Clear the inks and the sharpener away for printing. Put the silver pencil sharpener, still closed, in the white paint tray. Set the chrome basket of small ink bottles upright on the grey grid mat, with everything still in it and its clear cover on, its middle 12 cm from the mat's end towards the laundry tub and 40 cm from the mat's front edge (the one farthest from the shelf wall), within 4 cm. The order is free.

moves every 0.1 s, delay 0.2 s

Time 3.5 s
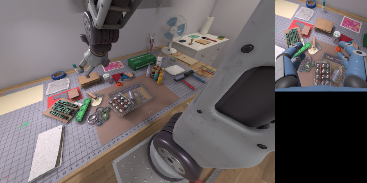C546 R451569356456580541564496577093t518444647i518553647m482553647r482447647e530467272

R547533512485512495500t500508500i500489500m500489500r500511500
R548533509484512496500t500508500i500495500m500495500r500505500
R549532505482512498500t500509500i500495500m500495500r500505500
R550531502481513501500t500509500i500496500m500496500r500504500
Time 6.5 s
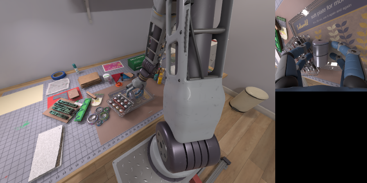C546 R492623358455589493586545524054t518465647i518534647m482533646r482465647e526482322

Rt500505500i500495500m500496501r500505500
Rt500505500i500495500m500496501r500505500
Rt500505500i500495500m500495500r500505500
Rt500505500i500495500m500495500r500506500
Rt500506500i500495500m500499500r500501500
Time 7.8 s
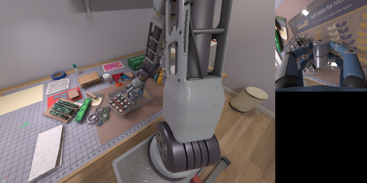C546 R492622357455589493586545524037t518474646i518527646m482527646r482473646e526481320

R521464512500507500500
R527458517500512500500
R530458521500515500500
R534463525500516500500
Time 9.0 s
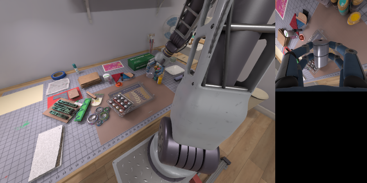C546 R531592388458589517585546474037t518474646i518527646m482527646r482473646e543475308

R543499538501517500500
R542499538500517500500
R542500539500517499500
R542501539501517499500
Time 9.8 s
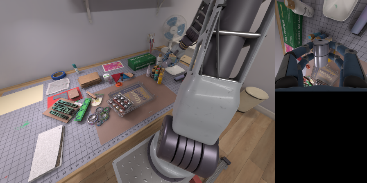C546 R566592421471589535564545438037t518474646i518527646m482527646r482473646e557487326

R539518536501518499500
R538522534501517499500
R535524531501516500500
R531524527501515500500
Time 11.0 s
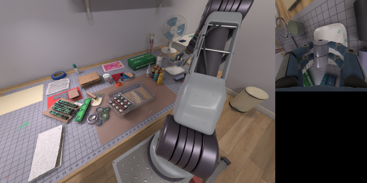C546 R599612450492589545526545415037t518474646i518527646m482527646r482473646e570511346

hold
hold
hold
R499500500
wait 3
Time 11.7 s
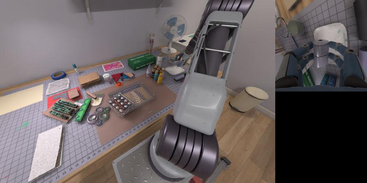C546 R599612450492589545526545415037t518474646i518527646m482527646r482473646e570511346

R497508500
R494516499
R492523499
R493524499
R495523499
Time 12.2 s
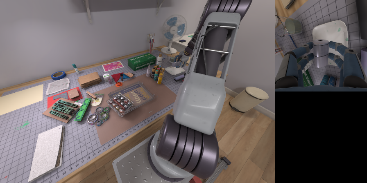C546 R597617449492589545526546415037t518474646i518527646m482527646r482473646e569512348

R497519499
R499514500
R499511500
R500505500
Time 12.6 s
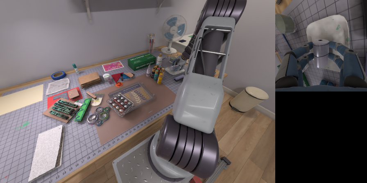C546 R595625449492589545526545415037t518474646i518527646m482527646r482473646e570516350

hold
hold
Rt500516495i500474491m500473491r500525492
Rt500503499i500495499m500495499r500505499
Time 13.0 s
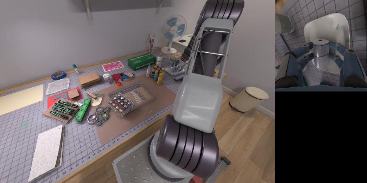C546 R595627449492589545526546415037t518474646i518527646m482527646r482473646e570516350

Rt500499500i500501500m500501500r500499500
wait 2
Rt500499500i500500499m500500499r500500499
Rt500496500i500503500m500503500r500497500
Rt500493500i500507500m500507500r500494500
Rt500495500i500506500m500506500
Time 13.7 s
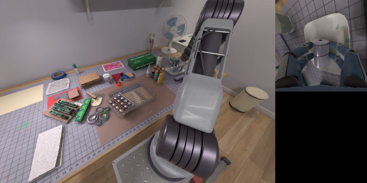C546 R595627449492589545526546415042t518471646i518529646m482529646r482470646e570516350

Ri500503500
R500498498m500505500
R501490494m500505501
R501479489500498499500
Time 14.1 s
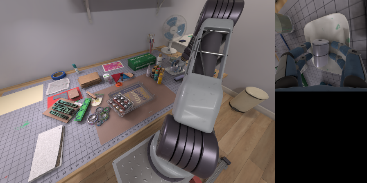C546 R595626449492589545526545415053t518465646i518535646m482533646r482465646e570516350

R498468484501495498500m500500501
R492460480502489497500m500498500
R483456477504481496500
R476456474506474494500
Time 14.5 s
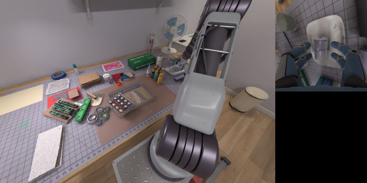C546 R595617444491589545531546417053t518465646i518535646m482537647r482465646e568506343

R471458472506471493500
R469462470506470492500
R466470467507469492500
R470478469506473494500
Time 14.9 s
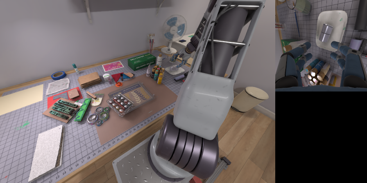C546 R584599433482586548562548438053t518465646i518535646m482535647r482465646e562492330

R482489482503484497500
hold
R500501500
hold
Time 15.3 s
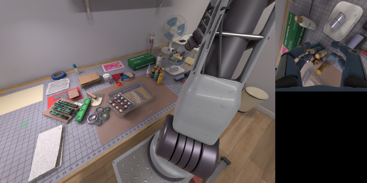C546 R574591423474584547581546463053t518465646i518535646m482535647r482465646e558486323

hold
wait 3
B500502500
B500510500
R500500500 B500522500
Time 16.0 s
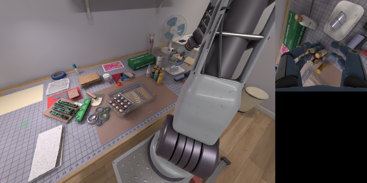C546 R575591423474584547581546463053t518465646i518535646m482535647r482465646e558486323

B499536501
B499548501
B499557501
B499563501
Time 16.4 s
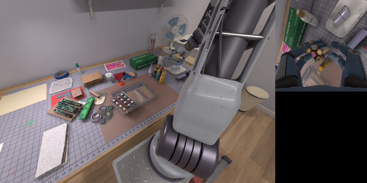C546 R574591423473584547581546463053t518465646i518535646m482535647r482465646e556486321

B498566501
B498567501
B499564500
B499559500
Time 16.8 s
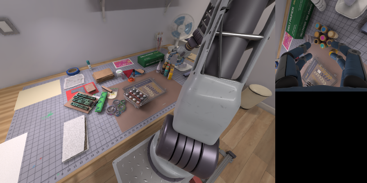C546 R575591423474584547581546463053t518465646i518535646m482535647r482465646e556486321

B499550501
B499540501
B500528501
R501500500 B500515500
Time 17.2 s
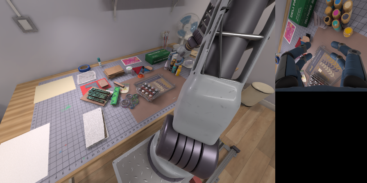C546 R575591423474584547581546463053t518465646i518535646m482535647r482465646e557486322

hold
hold
hold
hold
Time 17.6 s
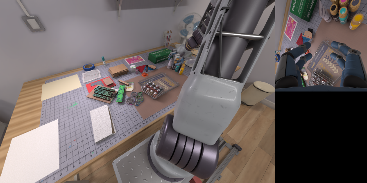C546 R575591423474584547581546463053t518465646i518535646m482535647r482465646e559486323

hold
R493502490501494498500t500497500i500503500m500502500r500498500
R484505480503486496500t500494500i500506500m500506500r500494500
R477506471505480495500t500491500i500509500m500509500r500491500
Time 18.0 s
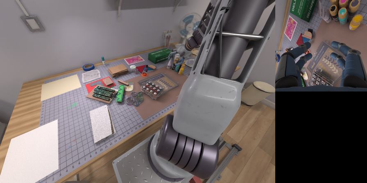C546 R574592422473584547582545465055t518465646i518535646m482535647r482465646e558485322

R473509466505476494500t500490500i500511500m500511500r500489500
R470508462506474494500t500489500i500512500m500511500r500489500
R469509461506472493500t500489500i500512500m500512499r500488500
R469509460506472493500t500489500i500511500m500512499r500488500
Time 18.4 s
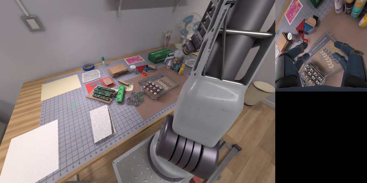C546 R563595409465583543592540497078t518453646i518547647m482547647r482453646e555481316

R468510460506472493500t500489500i500511500m500512500r500488500
R468510461506472493500t500490500i500511500m500511500r500489500
R469509462506472493500t500489500i500511500m500511500r500489500
R471508464505474494500t500488500i500511500m500511500r500489500
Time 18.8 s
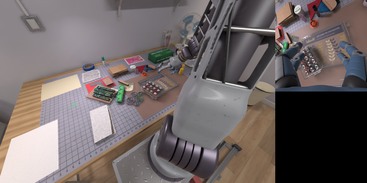C546 R549599392458583536589529536107t518438646i518561647m482562647r482438647e551477310

R473507466504476494500t500495501i500509500m500509500r500491500
R476507470504479495500t500496500
R479506474504482496500t500498500
R483505480503485497500
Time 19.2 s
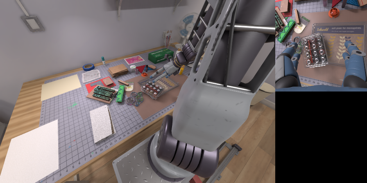C546 R538602378455585527573517566126t518428647i518574647m482574646r482426646e547475305

R487503484502488497500
R493503491501493498500
R497501497
hold
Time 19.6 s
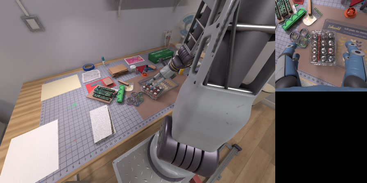C546 R533603371454586523561512578126t518426646i518574647m482574646r482426646e544474303

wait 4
R501500500
hold
hold
hold
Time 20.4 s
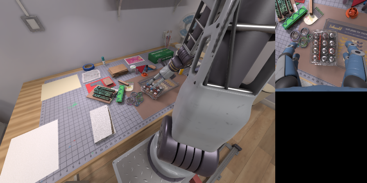C546 R533603371454586523561512578126t518426647i518574647m482574646r482426646e545474303

R495508505
R491517510
R489525511
R491527508
R495528505
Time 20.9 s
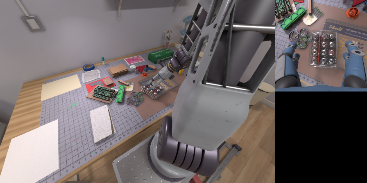C546 R530608373454586522561512578126t518426647i518574647m482574646r482426646e545476310

R499526502
R500521500
R500516499
R500508499500499500500
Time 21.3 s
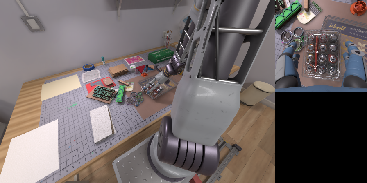C546 R528619375454586523561512578126t518426647i518574647m482574646r482426646e547482320

R500503500
hold
Rr500501500
Rt500502500i500498500m500498500
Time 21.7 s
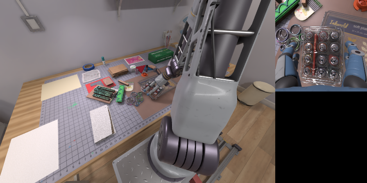C546 R528622375454586522560512579126t518426647i518574647m482574646r482425646e547483322

Rt500506500i500495500m500495500
Rm500494500
Rt500504500i500496500m500494501
Rt500503500i500496500m500493501
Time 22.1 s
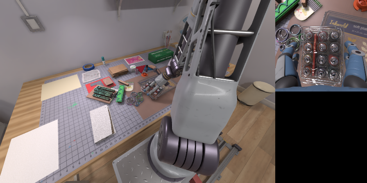C546 R528622375454586522560512579124t518430647i518570647m482572646r482426646e547483322

Rt500503500i500496500m500493501
Ri500496500
Rt500502500i500496500m500494501
Rt500502500i500501500m500494500
Rt500497500
Rm500495500
Rt500499500m500499500r500502500
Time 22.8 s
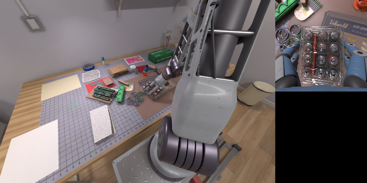C546 R528622375454586523560512579114t518435647i518566647m482563646r482426646e547483322

Rt500513502i500482503m500482502r500519505
Rt500526502i500463502m500464500r500538506
Rt500533501i500450498m500450496r500551504
Ri500450497r500546503
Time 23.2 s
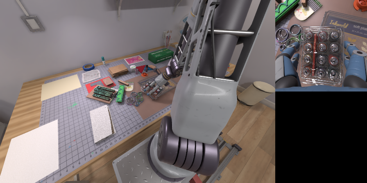C546 R528622375454586522560512579111t518437647i518564647m482560646r482431647e547483322

R500499500m500450495r500542503
R500493500r500540503
R500485500i500449497
R500478501
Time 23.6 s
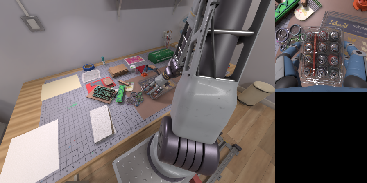C546 R528622375454586522561512579109t518438648i518563647m482560647r482437648e547482321

R501476501
R501484500
R500493500
hold
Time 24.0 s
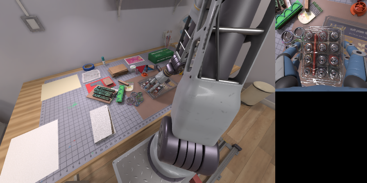C546 R529614375454586522560512579109t518438648i518563647m482560647r482437648e546478314

hold
R491495498
R481491495500498500500
R469487492500497500500
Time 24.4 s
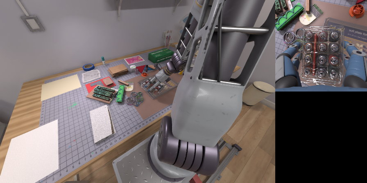C546 R528613375454586522560512579109t518438648i518563647m482560647r482437648e545478314

R462486491500496500500
R454487489500495500500
R450489488500495500500
R447492487500495501500
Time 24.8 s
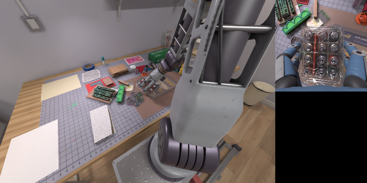C546 R515608372453586520557512582109t518438648i518563647m482560647r482437648e537475308

R447495487500495501500
R447498487500494500500m500449495r500538503
R446498487500494500500
R446498488500495501500
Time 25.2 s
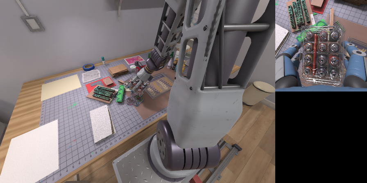C546 R493606366452586517551512585109t518438648i518563647m482560647r482437648e528474304

R446499488500495501500
R447499487500495501500
R446499487500494500500
R447498487500494500500
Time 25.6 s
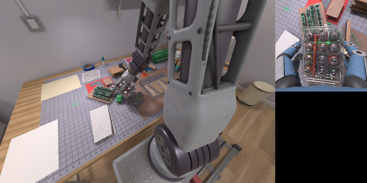C546 R470606361450586513544512589109t518438648i518563647m482560647r482437648e519474304

R446498488500495501500
R447498488500495501500
R446499488500495501500
R446498487500495501500
